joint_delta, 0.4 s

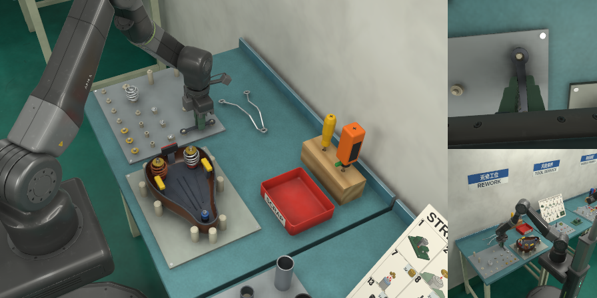R joints -34 61 78 0 41 34, 553 251 20, -1 0 -100, 0 -100 0, 11. Torso joints 528. Base. Camera 145 -737 1002, 31 63 -72, 89 -45 -1

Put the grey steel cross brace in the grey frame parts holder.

R500500500500501500515 B500500500
